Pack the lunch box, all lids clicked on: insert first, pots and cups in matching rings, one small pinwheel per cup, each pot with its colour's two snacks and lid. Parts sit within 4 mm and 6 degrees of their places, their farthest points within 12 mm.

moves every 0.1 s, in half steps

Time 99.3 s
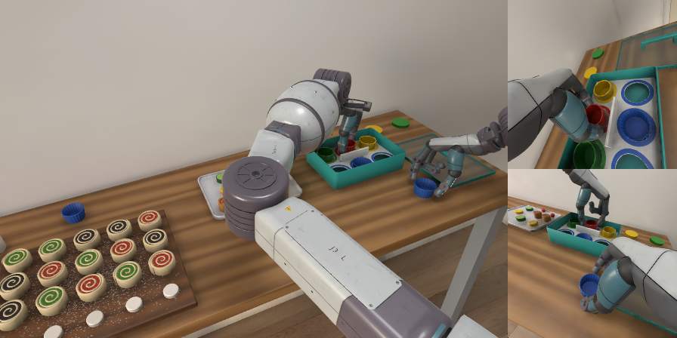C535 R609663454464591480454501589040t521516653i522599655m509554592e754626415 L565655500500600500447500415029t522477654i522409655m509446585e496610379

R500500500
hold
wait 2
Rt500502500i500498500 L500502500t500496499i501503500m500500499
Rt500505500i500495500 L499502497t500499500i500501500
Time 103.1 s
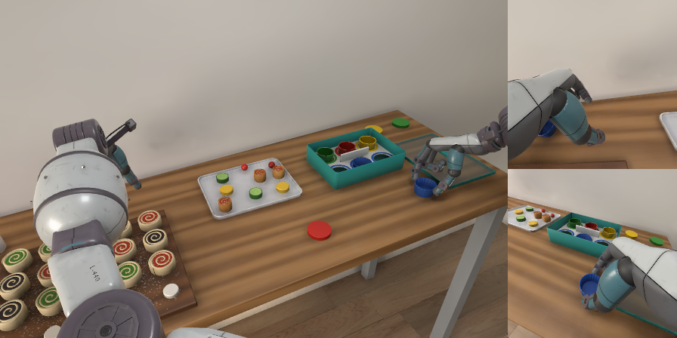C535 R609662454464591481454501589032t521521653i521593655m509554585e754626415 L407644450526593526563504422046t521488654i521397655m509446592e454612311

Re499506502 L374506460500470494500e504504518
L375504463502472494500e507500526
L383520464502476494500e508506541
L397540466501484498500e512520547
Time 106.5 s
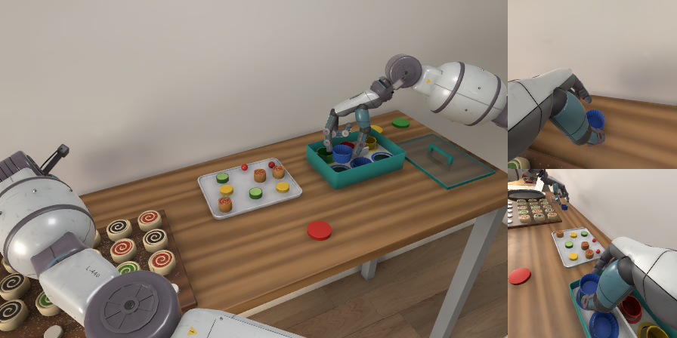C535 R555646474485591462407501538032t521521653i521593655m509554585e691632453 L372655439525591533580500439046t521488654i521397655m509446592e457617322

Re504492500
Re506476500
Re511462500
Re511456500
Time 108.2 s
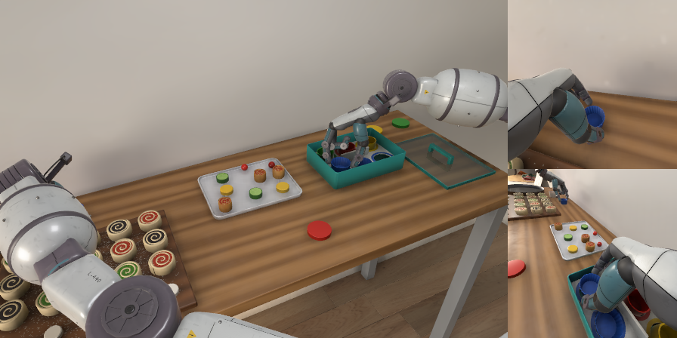C535 R555657474485591462407501538032t521521653i521593655m509554585e696623452 L371661439525591533580500439037t521482654i521403655m509446592e457619322

R500516500e503506499 Lt500496500i501505500
L500502500t500496500i501505500
L500502500498500499500t500496500i501506500
Lt500499499i500503499
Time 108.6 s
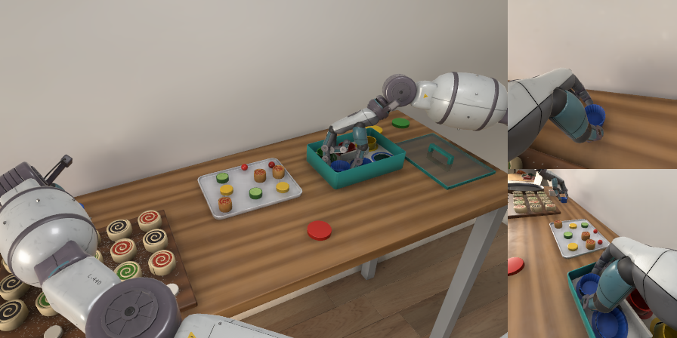C535 R555659474485591462408501538032t521521653i521593655m509554585e696624452 L371662439525591533580500440032t521479654i522407655m509446592e457620322

Lt500497499i500504499m500500497
Lm500501496
Lt500494500i500504500
Lt501494500m500500496
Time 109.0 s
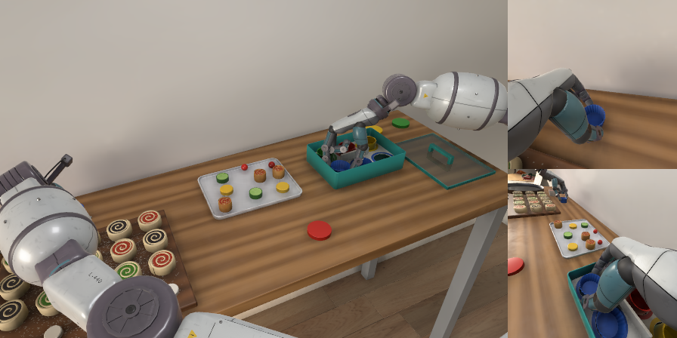C535 R555659474485591462408501538032t521521653i521593655m509554585e696624452 L371662439525591533580500440032t521480653i522408654m509447589e457620323

hold
L500498500
Lt500496499m500499498
hold
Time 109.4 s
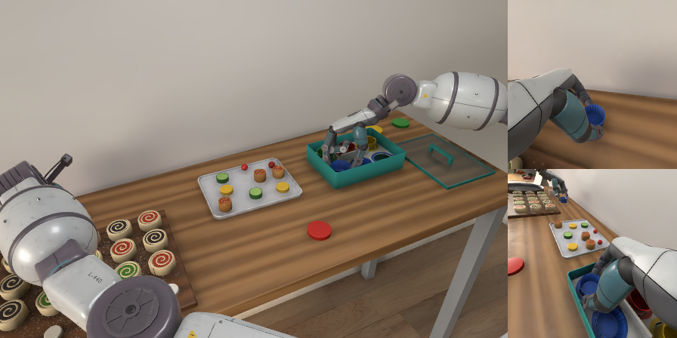C535 R555659474485591462408501538032t521521653i521593655m509554585e696624452 L371661439525591533580500440032t522479653i522407655m509446586e457619323

hold
Rt500502500i500498500 L500480500
R503502499t500501500i500499500 L500458500
R503502499t500499500i500501500 L510428502
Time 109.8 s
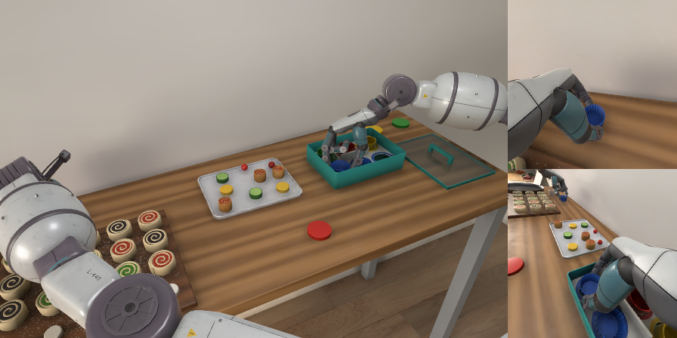C535 R555659474485591462408501538033t521521653i521594655m509554585e696624452 L371657439525591533580500440032t521479653i522408655m509445585e457618323

R502504501 L528412506500502500500
Rt500499500i500501500 L561418514500506500500e492462463
Rt500498500i500501500 L596442523500510500500e486470446
R500488500t500495500i500505500e500496500 L616470526500516500500e487486444
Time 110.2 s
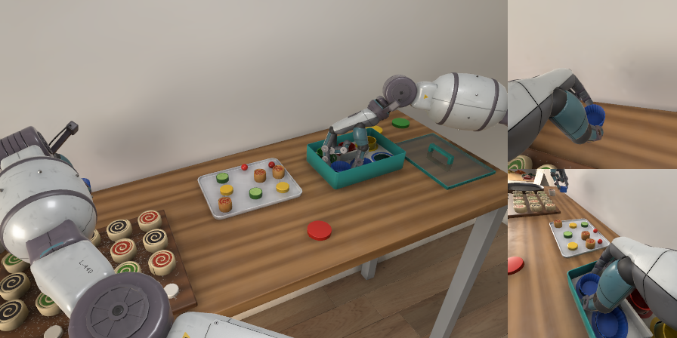C535 R555660474485591462408501538035t521519653i521595655m509554585e696625452 L383641442526591532577500437032t521479653i522408655m509445585e456610316

R500472500t500495500i500506500m500500504e500484500 L624490528500520500500e492500457
R504444506t500497500m500500506e501472498 L625496531501524498500e492500469
R518440515501502498500m500500506e505474498 L626506529499526497500e494504481
R544438544503510497500t501500500e524470492 L628500530501526498500e495502490
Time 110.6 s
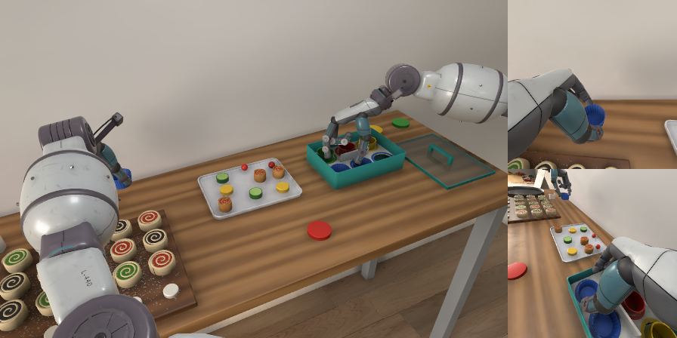C535 R557650475485591462408501539042t521515653i521600655m509554591e696620452 L410640447530591527567501425032t521479653i522408655m509445585e454610308

R573456569507518492500m500500502e541470487 L628500530501526498500e501500498
R589476582510524489500e551476483 L628500530499526497500
R590490584512526490500e552478481 L629500532499526497500
R588498586513528488500 L629502532501524498500
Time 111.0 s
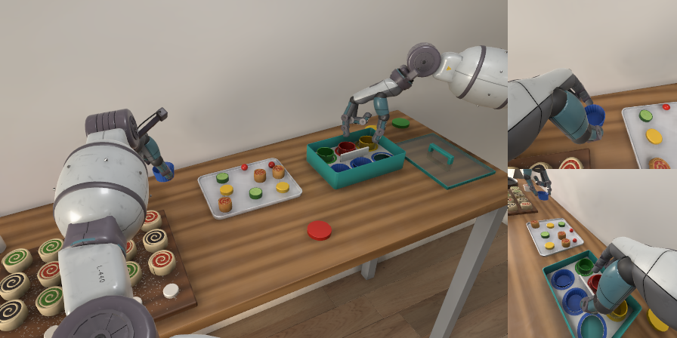C535 R574644492486595471415503553042t522515653i521601655m509554592e706615448 L437640453534592521552500415032t521479653i522408655m509445585e454610308

R588498586515528488500 L627502532501524498500
R589500584516528487500 L626504529499526497500
R588500586514528486500e532484484 L627500532499526497500e507498532
R588500586514528486500e526482486 L627500532501526498500e510492538
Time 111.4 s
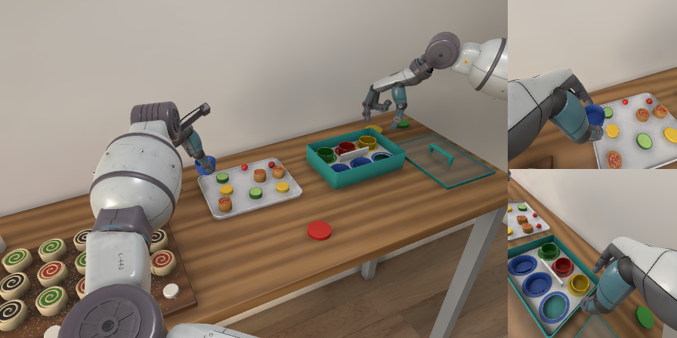C535 R592644510489598483428505570042t522515653i521601655m509554592e714612445 L464640460538591515536500407032t521479653i522408655m509445585e455610314

R588500586515528488500e524486487 L625500531501524498500e511494540
R588500586515528488500 L625498531501524498500e513498545
R586502585514528486500 L626500529499524497500e516502550
R582502584513526488500 L625500531500524500500e519502558
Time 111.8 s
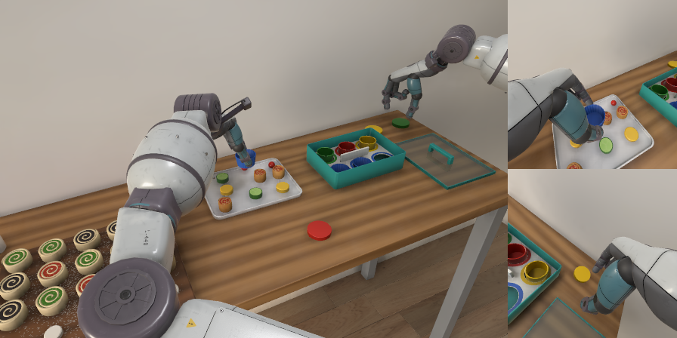C535 R612644529495600493444503583042t522515653i521601655m509554592e719610442 L490640466540591508519500402032t521479653i522408655m509445585e458609323

R576504577512520490500 L627502532500524500500e522500561
R560508558509512493500 L628500530501526498500e525500565
R539510538504506495500 L628500530501526498500e528500563
R518504521 L625498531501524498500e532498565
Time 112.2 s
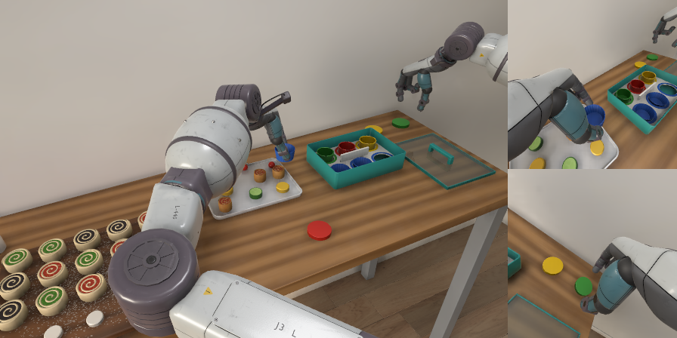C535 R624645541500600499453501588042t522515653i521601655m509554592e720610442 L514640471541591501503500400032t521479653i522408655m509445585e463609337

L626500529500524500500e538498571
L626500529500524500500e541500573
L628500530500524500500e547500575
L626502529500524500500e551504576
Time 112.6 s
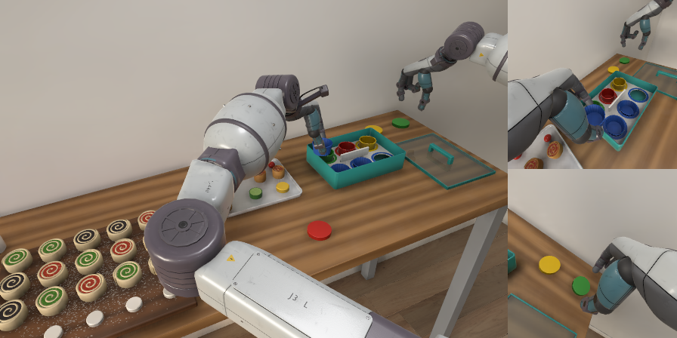C535 R625645543501600499453501588042t522515653i521601655m509554592e720610442 L544640478540592493483500401032t521479653i522408655m509445585e472609352

L625498531501522498500e555504576
L626502529499522497500e563504578
L626500529501520498500e566500575
L622506528500516500500e565502567
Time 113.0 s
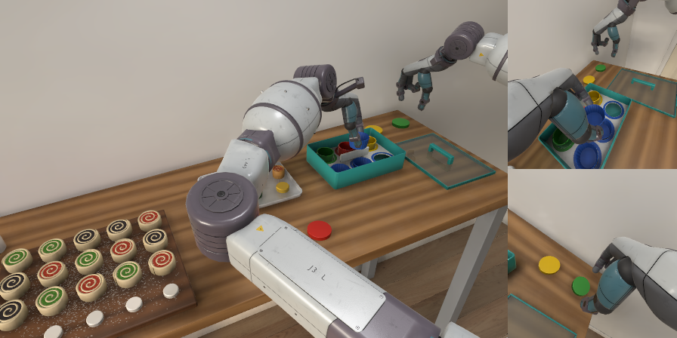C535 R625645543501600499453501588042t522515653i521601655m509554592e720610442 L571640484539591486467500406032t521479653i522408655m509445585e485609369

L610514526500510500500e558504556
L580518519
L547524511502502501500
L519514505
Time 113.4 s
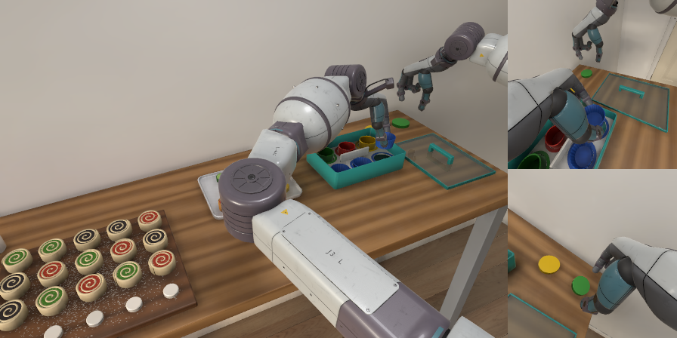C535 R626645543500600499453501588042t522515653i521601655m509554592e720610442 L589644488537591484462499408032t521479653i522408655m509445585e495610378

hold
hold
hold
L500520500
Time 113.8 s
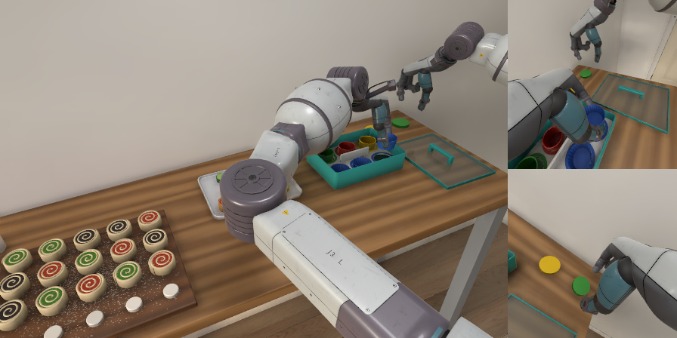C535 R625645543501600499453501588042t522515653i521601655m509554592e720610442 L589644488537591484462500408032t521479653i522408655m509445585e496610379

L498540499
L498552499e493524495
L497550501501500498500e493520495
L500540500e495518496
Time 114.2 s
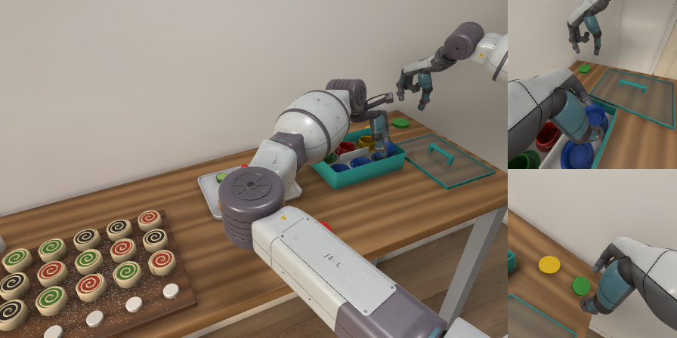C535 R625645543501600499453501588042t522515653i521601655m509554592e720610442 L589652488538591485462500408032t521479653i522408655m509445585e495615378

L500530500
L502512501
hold
L500500500
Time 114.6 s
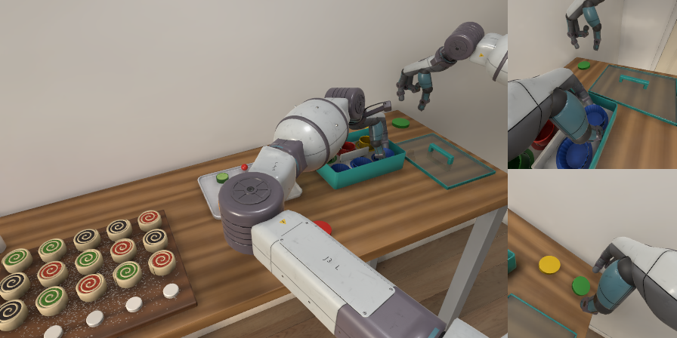C535 R625645543501600499453501588042t522515653i521601655m509554592e720610442 L589657488538591485462500408032t521479653i522408655m509445585e494617378

hold
Lt500497500
Lt500499500i500501500
L500502500t500501500i500499500
hold
L500504500t500501500i500499500
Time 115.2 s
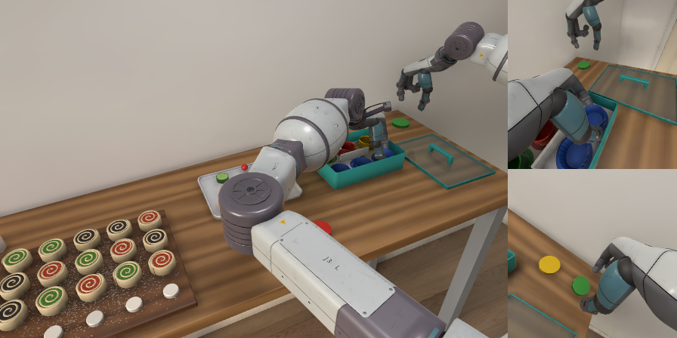C535 R625645543501600499453501588042t522515653i521601655m509554592e720610442 L589658488538591485462500408034t521480653i521406655m509445585e494617378

Lt500501500i500499500
Lt500503500i500497500
L500488500t500506500i500493500m500500502
L498472499t500505500m500500505
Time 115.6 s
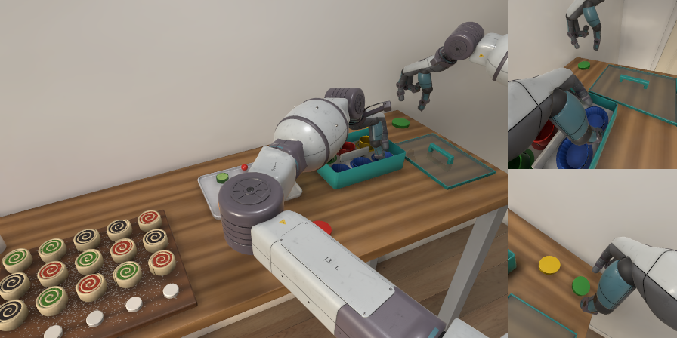C535 R625645543501600499453501588042t522515653i521601655m509554592e720610442 L589657488538591485462500408040t521484653i521402655m509445586e494617378

L490450498t500502500i500496500m500500506
L475438497499500502500m500500505
L437444492502500507500m500500503e477464477
L403462486504500512500m500500502e459468460
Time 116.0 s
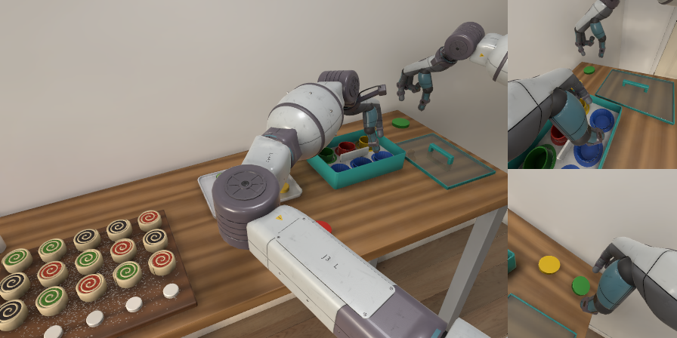C535 R626645543500600499453501588042t522515653i521601655m509554592e720610442 L580646487535593486462500407042t521485653i521399655m509445592e492612376

L381480482507498515500e451478452
L378492483506500517500e454484451
L378498483506500519500e457486450
L383500482506500519500e458490451
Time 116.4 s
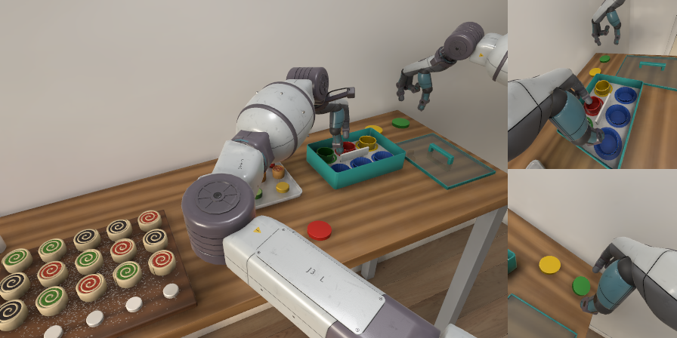C535 R625645543501600499453501588042t522515653i521601655m509554592e720610442 L557644484525596490463500407042t521485653i521399655m509445593e482608365

L383498482508500520500e460492451
L381502482508500520500e463492450
L380500484508500518500e466492453
L383508482506500517500e468500454
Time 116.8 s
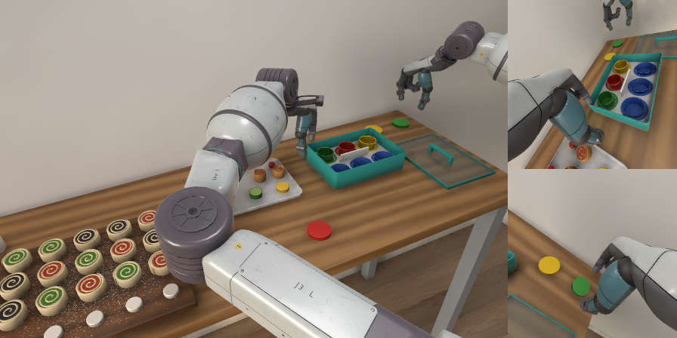C535 R625645543500600500453501588042t522515653i521601655m509554592e720609442 L531644481511599496463501407042t521485653i521399655m509445593e474606354

L393528484505500517500e471508457
L408538490505500517500
L441546491504500512500
L472542494
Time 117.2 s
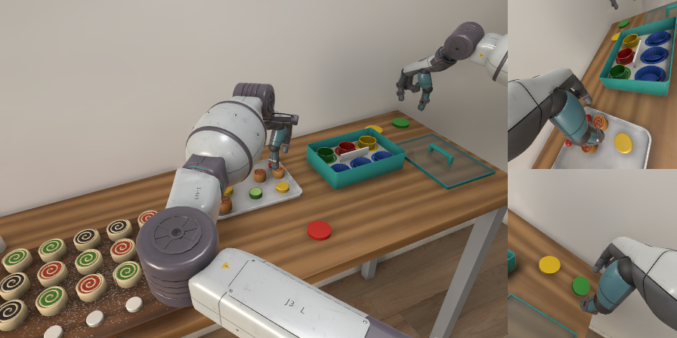C535 R625645543500600499453501588042t522515653i521601655m509554592e720610442 L512651478501600500463500407042t521485653i521399655m509445593e468609347

L492524499
hold
L502500501
hold
L500502500t500498500i500501500
